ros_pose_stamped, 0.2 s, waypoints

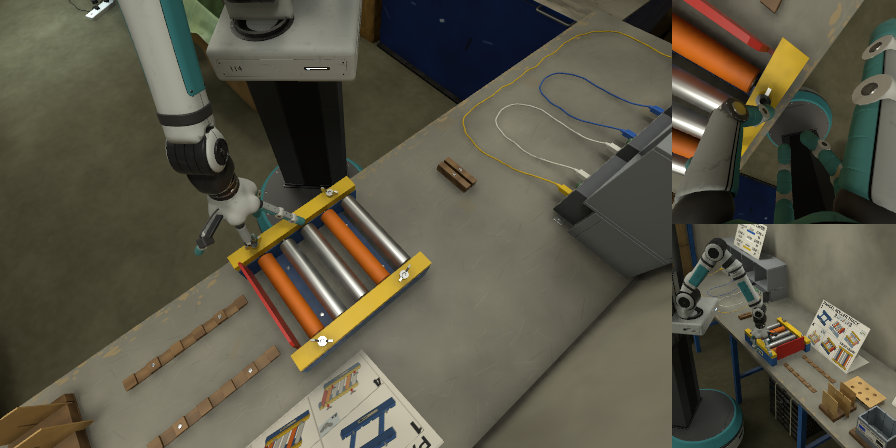R 476 -4 109, 1 0 -100, -93 -37 -1, 45, tips 0 -32 147, 113 -37 129, 18 24 147, -17 24 147, -111 -36 131. Camera 758 256 721, -43 -10 -90, -9 99 -7
pose: {position: {x: 0.4759, y: -0.0040, z: 0.1089}, orientation: {x: -0.828, y: 0.561, z: -0.003, w: 0.003}}
gripper: {position: 0.0449}
thumb: {thumb_x: 0.0000, thumb_y: -0.0318, thumb_z: 0.1473}
index: {index_x: 0.1130, index_y: -0.0366, index_z: 0.1291}
middle: {middle_x: 0.0175, middle_y: 0.0239, middle_z: 0.1466}
ring: {ring_x: -0.0173, ring_y: 0.0244, ring_z: 0.1467}
little: {little_x: -0.1112, little_y: -0.0360, little_z: 0.1308}

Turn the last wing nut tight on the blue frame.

pose: {position: {x: 0.4900, y: 0.0134, z: 0.1081}, orientation: {x: -0.829, y: 0.559, z: -0.001, w: 0.002}}
gripper: {position: 0.0433}
thumb: {thumb_x: 0.0000, thumb_y: -0.0289, thumb_z: 0.1467}
index: {index_x: 0.1124, index_y: -0.0367, index_z: 0.1291}
middle: {middle_x: 0.0175, middle_y: 0.0240, middle_z: 0.1465}
ring: {ring_x: -0.0174, ring_y: 0.0244, ring_z: 0.1466}
little: {little_x: -0.1131, little_y: -0.0366, little_z: 0.1289}
